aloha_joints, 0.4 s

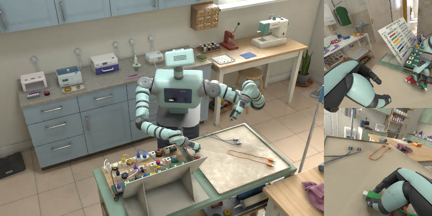R joints 78 13 -45 66 116 -85 15, 488 140 33, -46 17 -87, 29 96 3, 3, tips 13 28 104, 15 49 105, 5 38 53. L joints 26 75 31 118 131 -109 82, 429 334 243, 0 -50 -86, -100 0 0, 16, tips 13 -19 105, 12 -59 105, 5 -36 62. Torso joints 186. Base. Camera 1986 127 1320, -83 -11 -55, -11 99 -2
[0.459, 1.315, 0.541, 2.066, 2.290, -1.902, 1.427, 0.20, 0.013, -0.019, 0.105, 0.012, -0.059, 0.105, 0.005, -0.036, 0.062, 1.357, 0.225, -0.794, 1.144, 2.023, -1.475, 0.260, 0.03, 0.013, 0.028, 0.104, 0.015, 0.049, 0.105, 0.005, 0.038, 0.053, 0.186, 0.000, 0.000, 0.000]

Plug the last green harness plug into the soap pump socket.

[0.459, 1.315, 0.541, 2.066, 2.290, -1.902, 1.427, 0.20, 0.013, -0.019, 0.105, 0.012, -0.059, 0.106, 0.005, -0.037, 0.062, 1.333, 0.215, -0.793, 1.131, 2.011, -1.463, 0.220, 0.00, 0.016, 0.047, 0.097, 0.017, 0.030, 0.097, 0.005, 0.038, 0.053, 0.186, 0.000, 0.000, 0.000]
